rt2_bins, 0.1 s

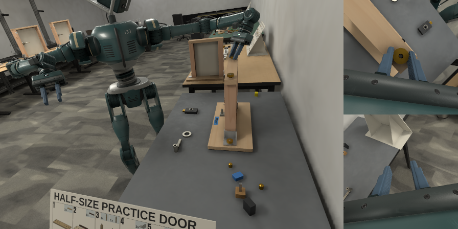R 525 -310 1115, 81 7 -58, 9 -100 0, 38. L 388 555 1082, 3 -51 -86, -100 -7 1, 28. Base. Camera 1360 -29 1378, -86 18 -48, 28 95 -14

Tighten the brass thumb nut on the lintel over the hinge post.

0 128 128 128 128 128 128 167 128 128 128 128 128 125 208 128 128 128
